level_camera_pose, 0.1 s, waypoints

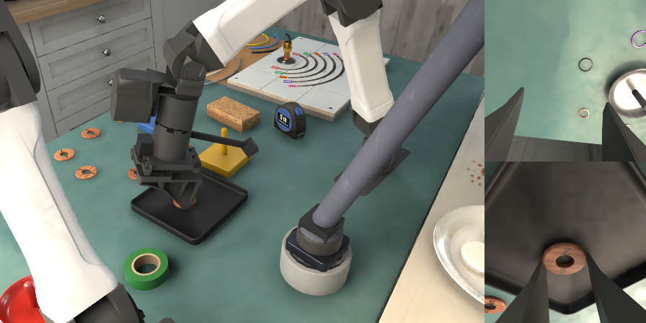R -85 488 568, -23 97 -8, 35 0 -94, 39. L -371 389 477, 3 100 1, -63 3 -78, 75. Camera 505, 2 59 81, 100 -3 0
R479622392477597492535500406039 L407597369503600501437503422075

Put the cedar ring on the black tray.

R479622392477597492535500406029
